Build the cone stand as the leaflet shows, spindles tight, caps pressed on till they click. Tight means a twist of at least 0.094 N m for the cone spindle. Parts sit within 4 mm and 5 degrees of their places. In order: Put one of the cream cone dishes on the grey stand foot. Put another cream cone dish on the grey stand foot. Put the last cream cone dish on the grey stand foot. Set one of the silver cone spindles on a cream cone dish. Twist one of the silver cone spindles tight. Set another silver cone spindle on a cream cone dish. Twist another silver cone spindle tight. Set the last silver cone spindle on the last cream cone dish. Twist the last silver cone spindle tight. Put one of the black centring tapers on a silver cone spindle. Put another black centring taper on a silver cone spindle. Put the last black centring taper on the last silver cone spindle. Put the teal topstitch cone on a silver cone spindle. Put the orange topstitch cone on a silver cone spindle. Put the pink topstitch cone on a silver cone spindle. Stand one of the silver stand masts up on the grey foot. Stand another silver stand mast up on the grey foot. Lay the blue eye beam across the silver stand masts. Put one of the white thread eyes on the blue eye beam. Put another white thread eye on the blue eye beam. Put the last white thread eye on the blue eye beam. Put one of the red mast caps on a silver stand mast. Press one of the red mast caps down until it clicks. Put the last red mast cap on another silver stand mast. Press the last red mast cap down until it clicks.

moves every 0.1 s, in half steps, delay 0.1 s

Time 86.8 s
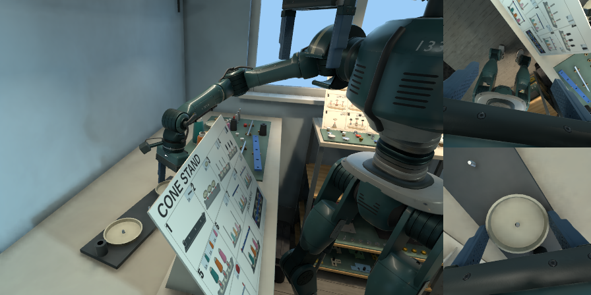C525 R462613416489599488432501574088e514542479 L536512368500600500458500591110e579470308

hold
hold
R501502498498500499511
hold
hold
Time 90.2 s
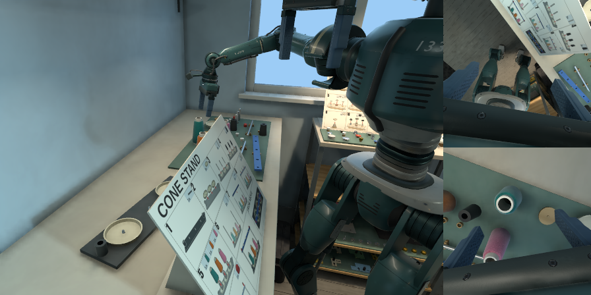C525 R483582518485599494468501595108e563506524 L536512368500600500458500591110e579470308

R524502607500512500500
R523504606500512500500e506506502
R521508605501512498500e497512500
R523516603501512498500e484518500
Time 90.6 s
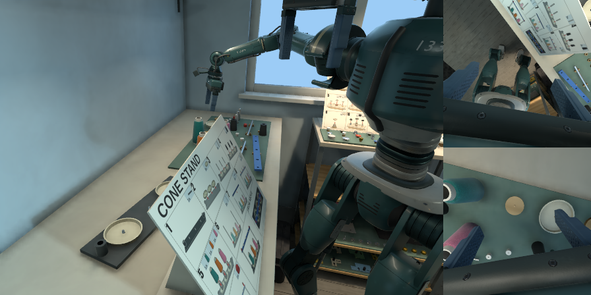C525 R488583543483598495479501598108e566506525 L536511368499600500458500591110e579470308

R522536595500512500500e477522496
R518558578502510501500e465528494
R512578554e455532491
R505586531500504500500e449534486
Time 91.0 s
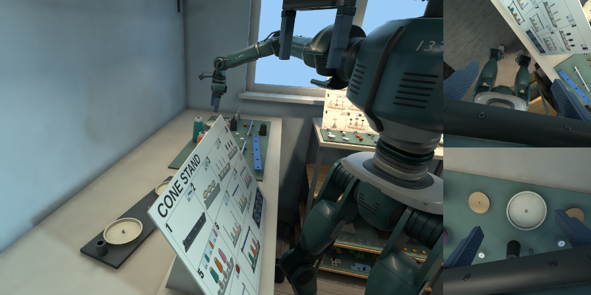C525 R493592562483598497486501599108e561511524 L536512368500600500458500591110e579470308

R502572513500502500500
R500550506
R502524501
hold
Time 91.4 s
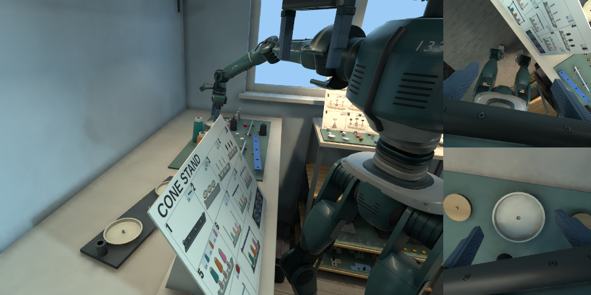C525 R493606565483598497487501599108e551517521 L536512368500600500458500591110e579470308

hold
hold
R497516500
R496532499
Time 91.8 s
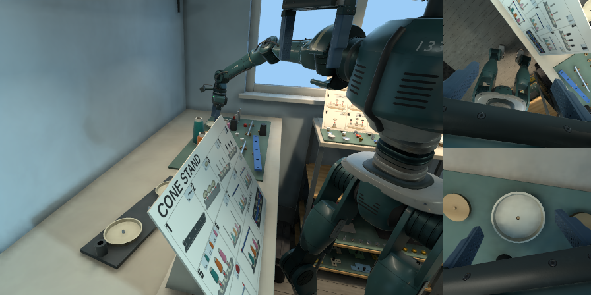C525 R493606565483598497488501599108e551517521 L536512368500600500458500591110e579470308

R496534499
R499528502
R500516500
hold
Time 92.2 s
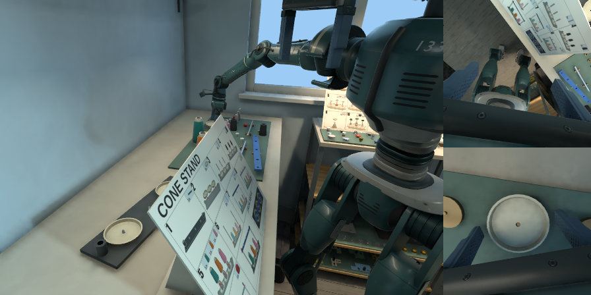C525 R493613565483598497488501599108e546521518 L536512368500600500458500591110e579470308

hold
R500500500500500500473
hold
hold
hold
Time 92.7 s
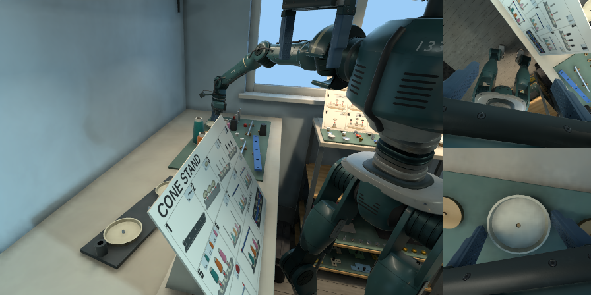C525 R492613565483598497488501599098e545521518 L536512368500600500458500591110e579470308

hold
hold
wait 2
R500476500500500500504
R500448500
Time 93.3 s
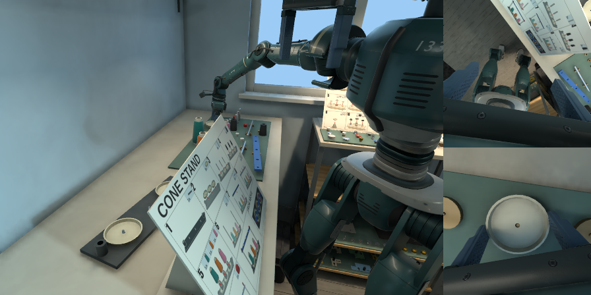C525 R492613565483598498487500599088e545521518 L536512368500600500458500591110e579470308

R501418498
R498400496
R494394485500498500500
R491402464500494500500
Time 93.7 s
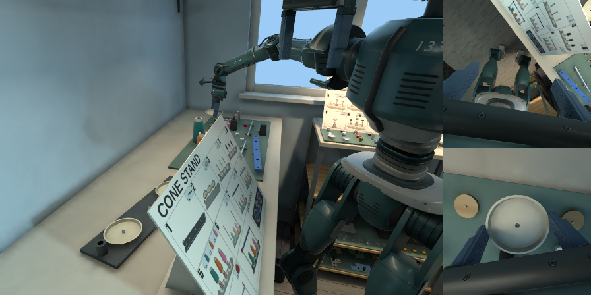C525 R492594564482598497487500599088e556514523 L536512368500600500458500591110e579470308

R485426435500488500500
R477452410500482500500
R473480396500480500500
R474496391498480499500
